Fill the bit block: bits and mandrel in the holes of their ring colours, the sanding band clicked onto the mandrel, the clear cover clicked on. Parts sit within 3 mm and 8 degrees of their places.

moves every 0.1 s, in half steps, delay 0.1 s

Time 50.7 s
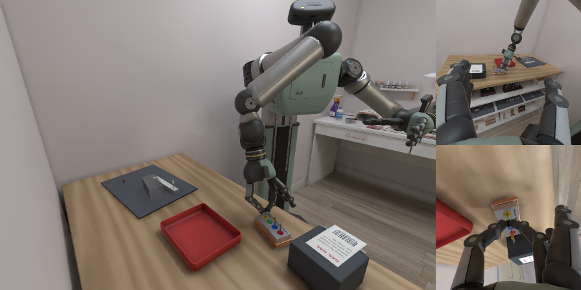C520 R534592384515595473596492527004t500488645i523585643m500510647r477578645e575478421 L636544417403507476475494597126t500576645i523426647m500426647r477426647e722557507

Rt500497500m500503500
Rt500496500m500504500
Ri500504497m500504500r500506497
Rt500498500i500509494r500514492
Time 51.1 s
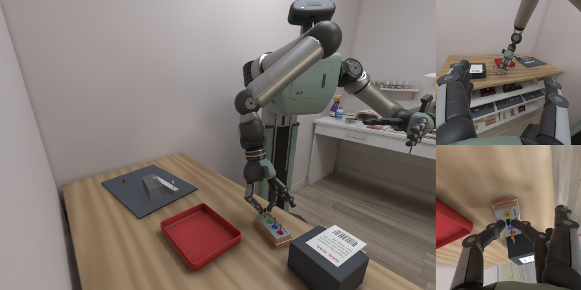C520 R534592384515595473596492526010t500485645i523585643m500513647r477578645e575478421 L636544417403507476475494597126t500576645i523426647m500426647r477426647e722557507

Ri500514490r500514492
Rr500513491
R500498502i500509493r500511492
R500488502i500506495r500509494
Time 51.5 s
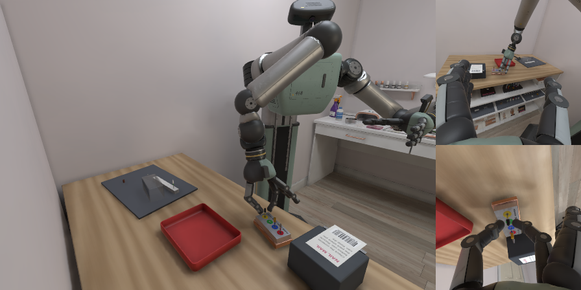C520 R534592384515595473596492527012t500484645i523598634m500514647r477594636e575478421 L636544417403507476475494597126t500576645i523426647m500426647r477426647e722557507

R498478502500502500500
R494462505500504500500r500504497
R487452509500506500500
R464454523500512500500
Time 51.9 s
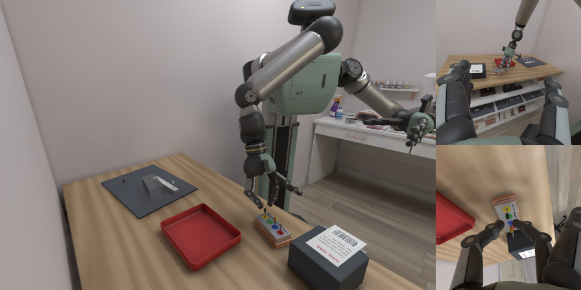C520 R533586385515595473597492524013t500484645i523602630m500514647r477602630e576475423 L636544417403507476475494597126t500576645i523426647m500426647r477426647e722557507

R439464538500518500500
R422474547500522500500e453476492
R414482552500524502500e445478491
R413490556498524502500e441488487
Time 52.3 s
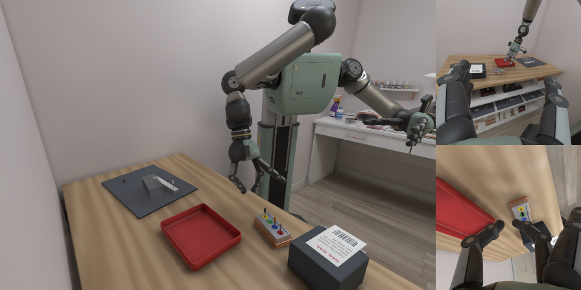C520 R519579393510595471599492510013t500484645i523602630m500514647r477603629e570468423 L636544417403507476475494597126t500576645i523426647m500426647r477426647e722557507

R415494556498524500500
R413496556500524500500
R415496554500524502500
R415498554500524502500
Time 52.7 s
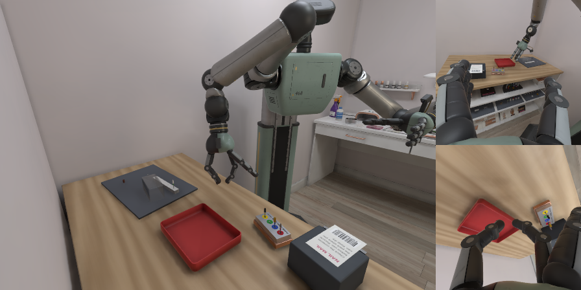C520 R500578405505595469599493492013t500484645i523602630m500514647r477603629e555466420 L636544417403507476475494597126t500576645i523426647m500426647r477426647e722557507

R415502556500524502500
R415504556498524502500
R415504554498524502500
R415506554500524502500
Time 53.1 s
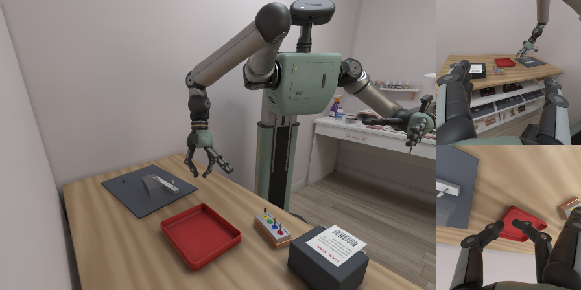C520 R482578416498595468596493475013t500484645i523602630m500514647r477603629e538467419 L636544417403507476475494597126t500576645i523426647m500426647r477426647e722557507

R415510554500524502500
R419512554498522502500
R426516549498522500500
R443522539500518500500
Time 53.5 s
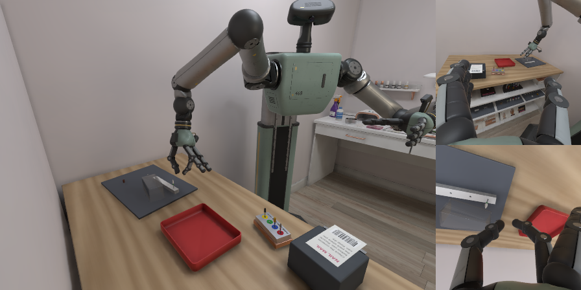C520 R463581428492594468591494458013t500484645i523602630m500514647r477603629e520470420 L636544417403507476475494597126t500576645i523426647m500426647r477426647e722557507

R460526528500514502500
R481526514
R494522505
R500514502
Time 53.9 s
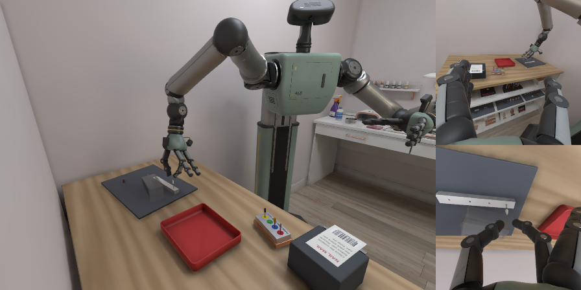C520 R456587432489594469587494451013t500484645i523602630m500514647r477603629e510475422 L636544417403507476475494597126t500576645i523426647m500426647r477426647e722557506

R502506502
hold
hold
hold
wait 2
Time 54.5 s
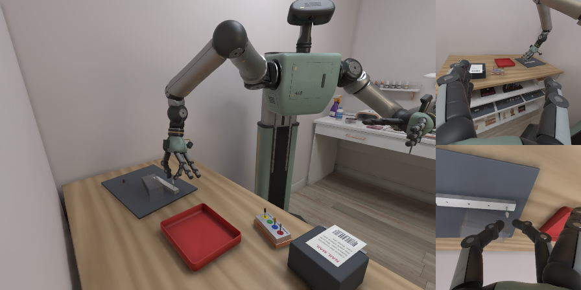C520 R456589432489594469587494451013t500484645i523602630m500514647r477603629e510476422 L636544417403507476475494597126t500576645i523426647m500426647r477426647e722557506

R502498502
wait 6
R502504502498502500500
R502512502
R500520504
R498524502
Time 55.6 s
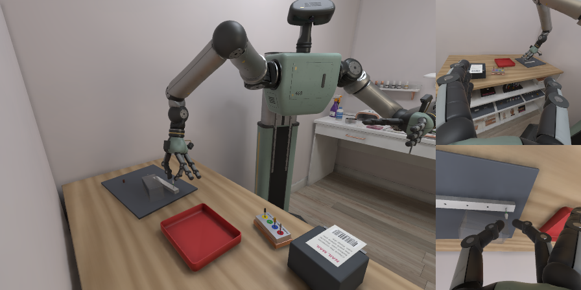C520 R456590432489594469587494450013t500484645i523602630m500514647r477603629e509477422 L636544417403507476475494597126t500576645i523426647m500426647r477426647e722557506

R500520502
R502512502
R500506502
R500504502
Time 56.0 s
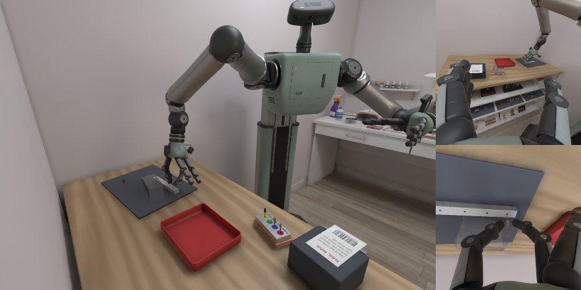C520 R456594432489594468587494450013t500484645i523602630m500514647r477603629e507480422 L636544417403507476475494597126t500576645i523426647m500426647r477426647e722557506

hold
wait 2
Rt500504500m500495500
Rt500505500m500494499
Rt500505500m500494499
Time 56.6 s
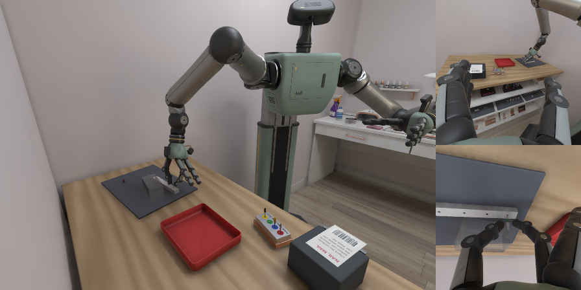C520 R456595432489594469587494450011t500484645i523602630m500514647r477603629e507480422 L636544417403507476475494597126t500576645i523426647m500426647r477426647e722557506

Rt500505500m500494500
Rt500501500m500499500
Rt500503498i500499500m500494497r500499501
Rt500506497i500496504m500489495r500495504
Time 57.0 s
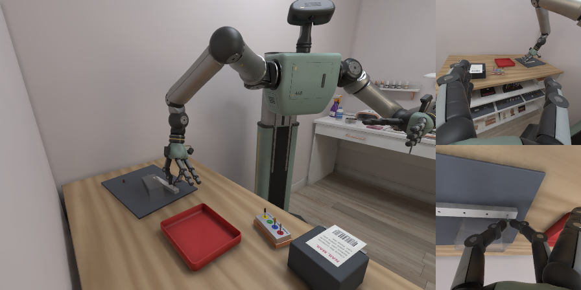C520 R456595432489594469587494450003t500488646i523602630m500509648r477603629e507480422 L636544417403507476475494597126t500576645i523426647m500426647r477426647e722557506

Ri500494505m500490495r500492506
Rt500507498i500494505m500490496
Ri500494505r500494505
Ri500494505r500493504
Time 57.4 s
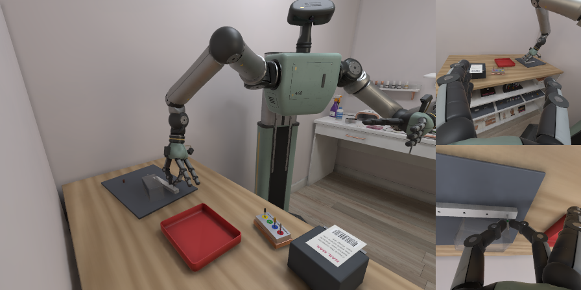C520 R456595432489594469587494450002t500489645i523597634m500508646r477596635e507480422 L636544417403507476475494597126t500576645i523426647m500426647r477426647e722557506

Rt500506497i500493505r500493504
Ri500495503r500493504
R500496502i500497502r500493504
R500490502i500497502r500493504
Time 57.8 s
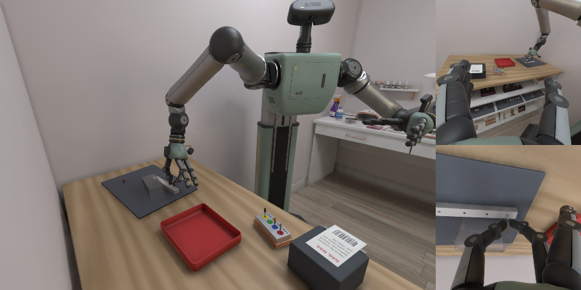C520 R456595432489594469587494450002t500489645i523589640m500508647r477588639e507480422 L636544417403507476475494597126t500576645i523426647m500426647r477426647e722557506

R502482502i500496503r500493504
R502474502i500497502r500494503
R500468502i500499500
R500464502i500502498
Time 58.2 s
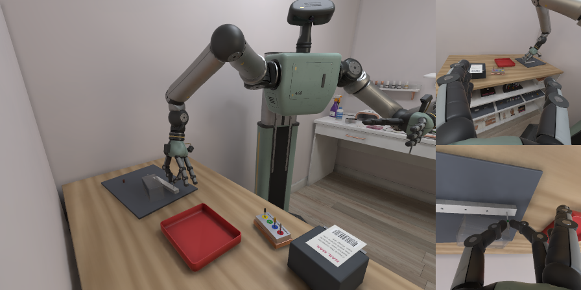C520 R456592432489594469587494450002t500489645i523587642m500508647r477580644e508478422 L636544417403507476475494597126t500576645i523426647m500426647r477426647e722557506

R500466502
R502474502
R502482502
hold
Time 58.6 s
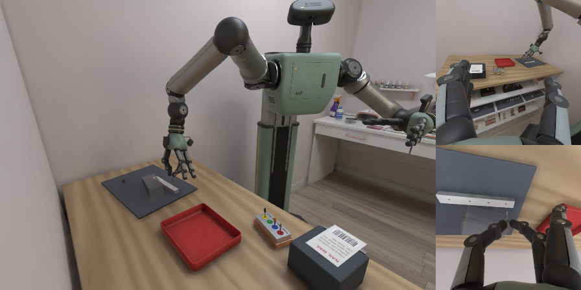C520 R456585432489594468587494450002t500489645i523583643m500508647r477578645e511474422 L636544417403507476475494597126t500576645i523426647m500426647r477426647e722557506

hold
hold
hold
R504484500500498500500
R511470493500496500500e520476502
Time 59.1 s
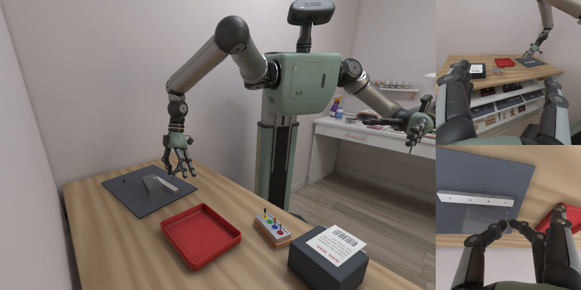C520 R456584432489594468587494450002t500489645i523583643m500508647r477578645e511474422 L636544417403507476475494597126t500576645i523426647m500426647r477426647e722557506

R532470479500490500500
R553474467500484500500
R572478455502480500500
R583480446502476500500
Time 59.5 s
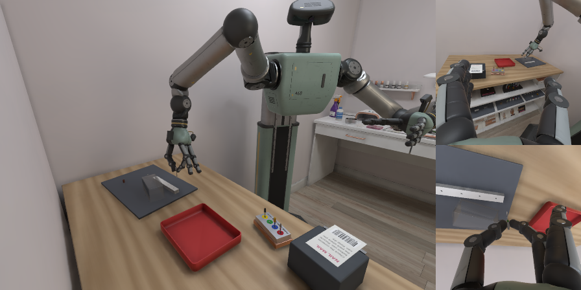C520 R463579428491594468590494457002t500489645i523583643m500508647r477578645e519469421 L636544417403507476475494597126t500576645i523426647m500426647r477426647e722557506

R589484444500474500500
R589486444500476500500
R589486442500476500500
R587488444500474500500
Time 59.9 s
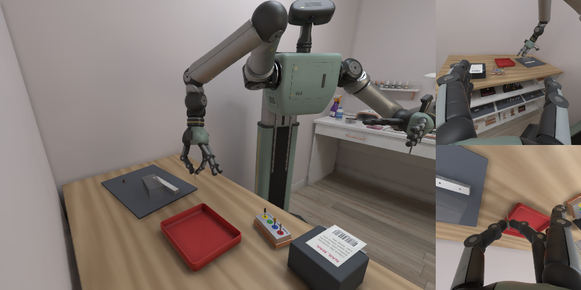C520 R482575415496595468596495473002t500489645i523583643m500508647r477578645e539466419 L636544417403507476475494597126t500576645i523426647m500426647r477426647e722557506

R587490444500474500500
R587494442500474500500
R587496442500474500500
R587496444500476498500
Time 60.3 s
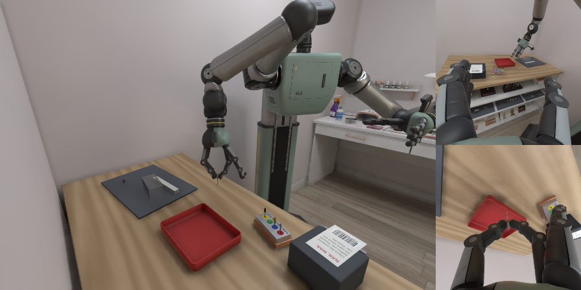C520 R501573402502595468600496493002t500489645i523583643m500508647r477578645e559465421 L636544417403507476475494597126t500576645i523426647m500426647r477426647e722557507

R587498442500476498500
R587502442500474500500
R583506446500476500500
R578508449500478500500e541510514
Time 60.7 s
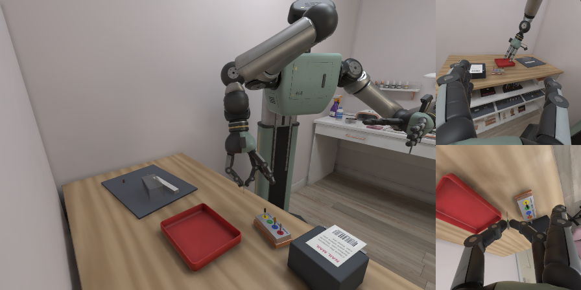C520 R520573389507595469599496511002t500489645i523583643m500508647r477578645e574467425 L636544417403507476475494597126t500576645i523426647m500426647r477426647e722557507

R564512458500480500500
R547516468500486500500
R525522484500492498500
R506522495
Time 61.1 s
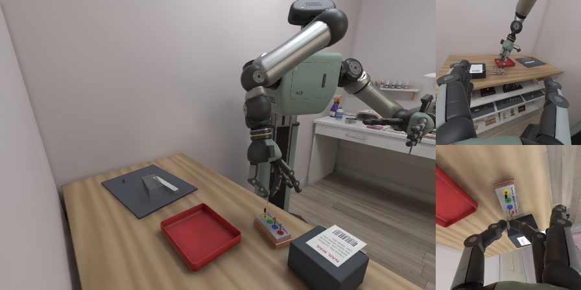C520 R535576380511595471597496525002t500489645i523583643m500508647r477578645e582470428 L636544417403507476475494597126t500576645i523426647m500426647r477426647e722557507

R498516502
R498506502
R498500502
hold
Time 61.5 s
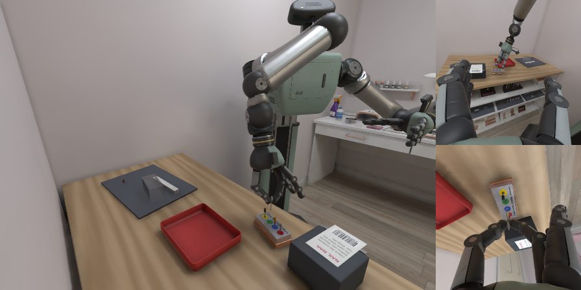C520 R536580379512595471596496527002t500489645i523583643m500508647r477578645e581472426 L636544417403507476475494597126t500576645i523426647m500426647r477426647e722557507

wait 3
Rm500489495
R496500500
hold
hold
